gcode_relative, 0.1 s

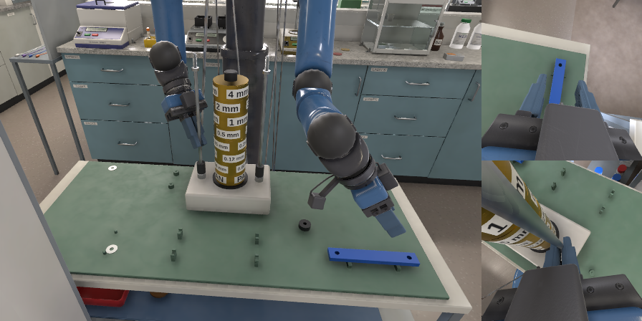R 425 -49 165, 46 45 -77, 69 -72 0, 7. L 599 364 137, -4 64 -77, 100 6 0, 48. Base. Camera 1058 124 547, -83 -9 -56, -12 99 2

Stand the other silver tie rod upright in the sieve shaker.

T1 G91 G1 X0.0 Y0.0 Z0.0 A0.0 B0.0 C0.0 S26.0
